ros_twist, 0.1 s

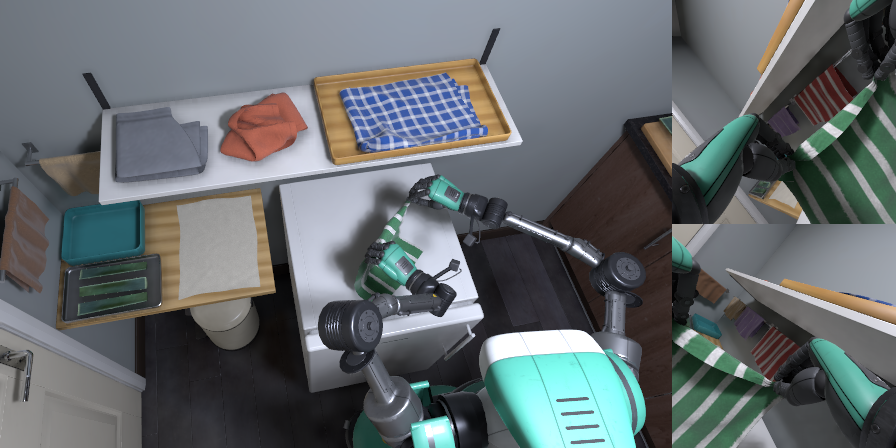R 630 49 258, 44 54 -71, 41 58 70, 0, tips 15 37 125, 21 51 126, 4 48 126, -13 47 122, -28 49 110. L 499 183 235, 57 42 -71, -59 -39 -70, 0, tips 15 -35 126, 22 -49 125, 5 -49 125, -13 -47 121, -27 -49 109. Base. Camera 19 432 1360, 45 -13 -88, -19 -98 4

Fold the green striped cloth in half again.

right_twist: {linear: {x: 0.037, y: 0.037, z: -0.050}, angular: {x: -0.04, y: 0.01, z: 0.01}}
right_gripper: {position: 0.000}
right_thumb: {thumb_x: 0.000, thumb_y: 0.000, thumb_z: 0.000}
right_index: {index_x: 0.000, index_y: 0.000, index_z: 0.000}
right_middle: {middle_x: 0.000, middle_y: 0.000, middle_z: 0.000}
right_ring: {ring_x: 0.000, ring_y: 0.000, ring_z: 0.000}
right_little: {little_x: 0.000, little_y: 0.000, little_z: 0.000}
left_twist: {linear: {x: 0.042, y: 0.033, z: -0.053}, angular: {x: -0.07, y: 0.03, z: 0.00}}
left_gripper: {position: 0.000}
left_thumb: {thumb_x: 0.000, thumb_y: 0.000, thumb_z: 0.000}
left_index: {index_x: 0.000, index_y: 0.000, index_z: 0.000}
left_middle: {middle_x: 0.000, middle_y: 0.000, middle_z: 0.000}
left_ring: {ring_x: 0.000, ring_y: 0.000, ring_z: 0.000}
left_little: {little_x: 0.000, little_y: 0.000, little_z: 0.000}
cmd_vel: {linear: {x: 0.000, y: 0.000}, angular: {z: 0.00}}
